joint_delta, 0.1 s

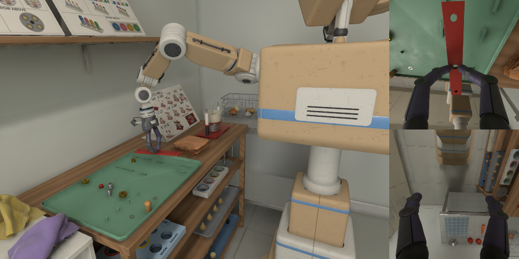R joints 141 -10 -101 90 -68 49 106, 283 15 329, 0 0 -100, 0 100 0, 126, tips 0 -74 146, 0 74 147. L joints 56 140 -114 92 -47 30 -126, -139 627 113, 2 -14 -99, 98 18 -1, 14, tips 0 16 144, 0 -14 145. Torso joints 544. Base. Camera -885 27 518, 83 46 -33, 47 -88 -5

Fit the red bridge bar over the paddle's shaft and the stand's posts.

R500500500500500501500500i500500500 L486503613542436499636486t500485493i500523488 B500500500
